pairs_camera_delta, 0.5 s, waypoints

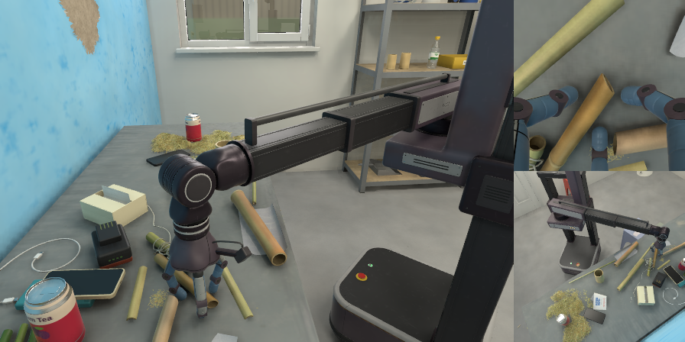R -110 237 629, 0 91 42, -69 31 -66, 51, tips 0 -33 147, 29 17 146, -29 17 147. Camera 1295, 0 -91 -42

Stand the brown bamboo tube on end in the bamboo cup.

position x=+1 y=-1 z=+0 rotation rx=+0.2 ry=+0.1 rz=-0.2 grip=-38 thumb thumb_x=+0 thumb_y=+18 thumb_z=-1 index index_x=-16 index_y=-10 index_z=-1 middle middle_x=+17 middle_y=-10 middle_z=-1
